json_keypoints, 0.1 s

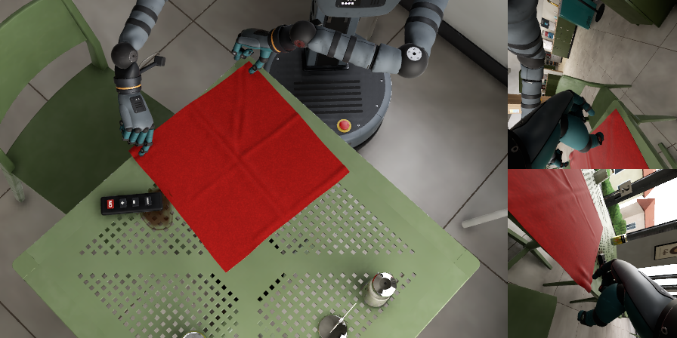R 411 -580 772, 35 -36 -86, 82 56 10, 46, tips 15 5 124, 15 88 125, 6 44 74, -10 40 65, -22 40 59. L 221 -294 804, 33 -37 -87, 74 67 0, 22, tips 15 -21 125, 15 -73 125, 6 -43 74, -10 -41 64, -21 -40 58. Camera 1123 -352 2541, -33 4 -94, 4 100 2
{"right": {"points": [368.7, -537.0, 875.7, 384.0, -598.6, 768.6, 438.5, -561.3, 775.4], "thumb": [14.7, 4.7, 124.2], "index": [14.8, 88.5, 125.2], "middle": [6.3, 43.7, 74.3], "ring": [-9.7, 40.3, 65.3], "little": [-21.8, 39.8, 59.2]}, "left": {"points": [181.2, -250.0, 908.2, 236.7, -279.9, 803.9, 205.5, -308.2, 804.0], "thumb": [15.2, -20.9, 124.5], "index": [15.3, -72.9, 125.5], "middle": [6.4, -43.2, 73.8], "ring": [-9.9, -41.3, 63.9], "little": [-21.4, -39.5, 58.5]}}

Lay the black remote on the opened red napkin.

{"right": {"points": [362.4, -544.6, 886.5, 377.0, -606.5, 779.5, 431.7, -569.4, 786.1], "thumb": [15.4, 4.6, 124.5], "index": [14.6, 88.9, 125.1], "middle": [6.3, 43.7, 73.7], "ring": [-9.7, 40.3, 66.0], "little": [-21.6, 38.6, 60.0]}, "left": {"points": [201.3, -225.4, 925.9, 260.3, -261.1, 825.4, 228.8, -289.1, 825.7], "thumb": [15.3, -20.2, 124.1], "index": [15.1, -72.4, 125.5], "middle": [6.4, -43.3, 74.0], "ring": [-9.9, -41.2, 65.2], "little": [-21.6, -39.5, 59.3]}}
